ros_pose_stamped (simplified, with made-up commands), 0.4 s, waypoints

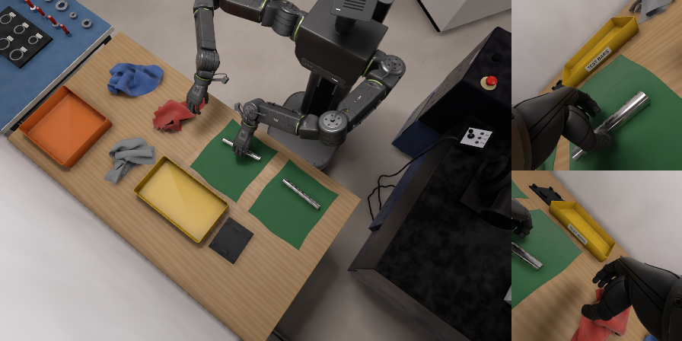R 487 -334 954, 0 0 -100, 100 -1 0, 39, tips 13 13 105, 18 65 106, 3 66 105, -10 66 102, -23 68 92. L 515 -135 867, 0 1 -100, -100 -4 0, 41, tips 13 -13 104, 17 -66 105, 4 -65 105, -11 -66 102, -23 -68 92. Base. Camera 874 176 2095, -24 -16 -96, -55 84 0
right_pose: {position: {x: 0.4868, y: -0.3338, z: 0.9537}, orientation: {x: -0.710, y: -0.705, z: -0.001, w: 0.001}}
right_gripper: {position: 0.0395}
right_thumb: {thumb_x: 0.0126, thumb_y: 0.0133, thumb_z: 0.1046}
right_index: {index_x: 0.0176, index_y: 0.0653, index_z: 0.1056}
right_middle: {middle_x: 0.0034, middle_y: 0.0655, middle_z: 0.1053}
right_ring: {ring_x: -0.0104, ring_y: 0.0663, ring_z: 0.1023}
right_little: {little_x: -0.0232, little_y: 0.0679, little_z: 0.0919}
left_pose: {position: {x: 0.5155, y: -0.1350, z: 0.8666}, orientation: {x: -0.721, y: 0.693, z: 0.004, w: 0.001}}
left_gripper: {position: 0.0407}
left_thumb: {thumb_x: 0.0125, thumb_y: -0.0125, thumb_z: 0.1043}
left_index: {index_x: 0.0172, index_y: -0.0663, index_z: 0.1051}
left_middle: {middle_x: 0.0036, middle_y: -0.0653, middle_z: 0.1049}
left_ring: {ring_x: -0.0106, ring_y: -0.0660, ring_z: 0.1021}
left_little: {little_x: -0.0234, little_y: -0.0679, little_z: 0.0919}
base: {forward: 0.0000, left: 0.0000, turn_left: 0.000}

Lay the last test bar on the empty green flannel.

right_pose: {position: {x: 0.4868, y: -0.3334, z: 0.9538}, orientation: {x: -0.710, y: -0.705, z: -0.001, w: 0.001}}
right_gripper: {position: 0.0399}
right_thumb: {thumb_x: 0.0127, thumb_y: 0.0130, thumb_z: 0.1047}
right_index: {index_x: 0.0176, index_y: 0.0655, index_z: 0.1056}
right_middle: {middle_x: 0.0034, middle_y: 0.0657, middle_z: 0.1054}
right_ring: {ring_x: -0.0105, ring_y: 0.0669, ring_z: 0.1022}
right_little: {little_x: -0.0230, little_y: 0.0676, little_z: 0.0919}
left_pose: {position: {x: 0.5166, y: -0.1362, z: 0.8366}, orientation: {x: -0.721, y: 0.693, z: 0.001, w: 0.002}}
left_gripper: {position: 0.0406}
left_thumb: {thumb_x: 0.0129, thumb_y: -0.0121, thumb_z: 0.1043}
left_index: {index_x: 0.0171, index_y: -0.0669, index_z: 0.1051}
left_ring: {ring_x: -0.0106, ring_y: -0.0661, ring_z: 0.1022}
left_little: {little_x: -0.0233, little_y: -0.0679, little_z: 0.0919}
base: {forward: 0.0001, left: -0.0001, turn_left: 0.000}
